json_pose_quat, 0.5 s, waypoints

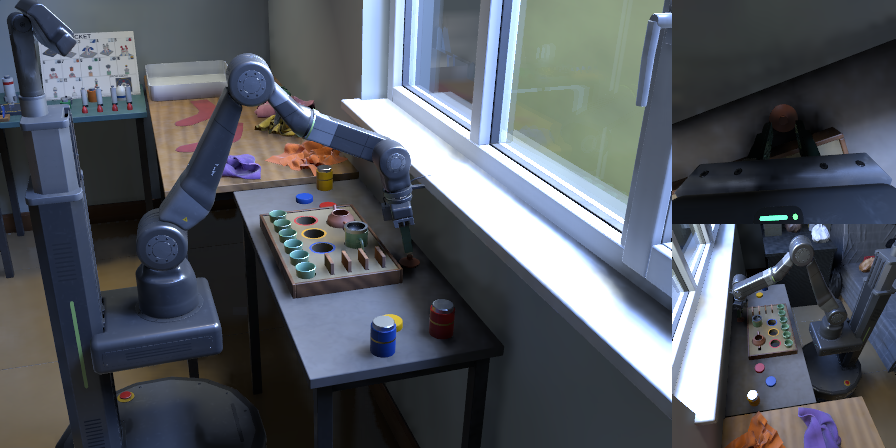R 633 -132 800, 20 -6 -98, -28 -96 0, 32. Base. Camera 5 -1598 1584, 26 87 -42, 96 -29 0
{"arm": {"position": [0.633, -0.132, 0.800], "rotation": [0.015, 0.985, -0.142, 0.101], "gripper": 0.032}, "base": [0.000, 0.000, 0.000]}

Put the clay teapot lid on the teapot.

{"arm": {"position": [0.638, -0.131, 0.778], "rotation": [0.018, 0.986, -0.138, 0.096]}}
